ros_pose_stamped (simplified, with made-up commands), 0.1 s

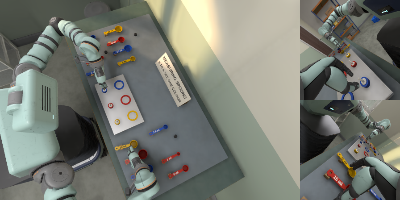R 451 -293 64, 0 0 -100, 0 100 0, 81, tips 13 -10 103, 18 89 104, 4 89 105. L 451 103 88, -2 -8 -100, 0 100 -8, 9, tips 13 -23 105, 12 -56 106, 6 -35 61. Base. Camera 477 -267 898, 19 24 -95, 90 -42 8
right_pose: {position: {x: 0.4512, y: -0.2927, z: 0.0641}, orientation: {x: -0.001, y: -1.000, z: 0.000, w: 0.001}}
right_gripper: {position: 0.0806}
right_thumb: {thumb_x: 0.0126, thumb_y: -0.0102, thumb_z: 0.1032}
right_index: {index_x: 0.0177, index_y: 0.0888, index_z: 0.1043}
right_middle: {middle_x: 0.0036, middle_y: 0.0893, middle_z: 0.1050}
left_pose: {position: {x: 0.4507, y: 0.1027, z: 0.0878}, orientation: {x: -0.001, y: -0.999, z: 0.041, w: 0.009}}
left_gripper: {position: 0.0093}
left_thumb: {thumb_x: 0.0126, thumb_y: -0.0235, thumb_z: 0.1046}
left_index: {index_x: 0.0125, index_y: -0.0557, index_z: 0.1058}
left_middle: {middle_x: 0.0057, middle_y: -0.0351, middle_z: 0.0612}
base: {forward: 0.0000, left: 0.0000, turn_left: 0.000}

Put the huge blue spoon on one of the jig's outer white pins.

right_pose: {position: {x: 0.4513, y: -0.2925, z: 0.0640}, orientation: {x: -0.001, y: -1.000, z: 0.000, w: 0.001}}
right_index: {index_x: 0.0178, index_y: 0.0890, index_z: 0.1044}
right_middle: {middle_x: 0.0036, middle_y: 0.0895, middle_z: 0.1050}
left_pose: {position: {x: 0.4746, y: 0.1307, z: 0.0963}, orientation: {x: -0.001, y: -0.999, z: 0.039, w: 0.007}}
left_gripper: {position: 0.0098}
left_thumb: {thumb_x: 0.0127, thumb_y: -0.0234, thumb_z: 0.1046}
left_index: {index_x: 0.0125, index_y: -0.0547, index_z: 0.1058}
left_middle: {middle_x: 0.0048, middle_y: -0.0360, middle_z: 0.0619}
base: {forward: -0.0002, left: 0.0000, turn_left: 0.000}
